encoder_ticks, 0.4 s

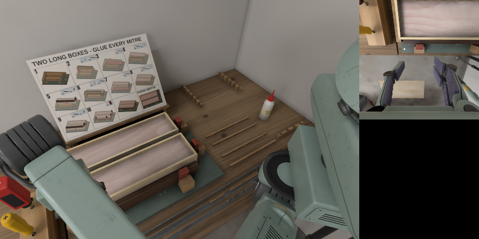R joints -72 116 71 87 63 108 21, 677 184 211, 0 0 -100, -71 -71 0, 69. Torso joints 599. Base. Camera 414 300 693, 19 -67 -71, -96 -27 -1
1229,3371,2854,3039,2770,3281,2286,69,599,0,0,2048

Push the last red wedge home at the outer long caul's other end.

1229,3372,2853,3035,2769,3284,2289,80,599,0,0,2048
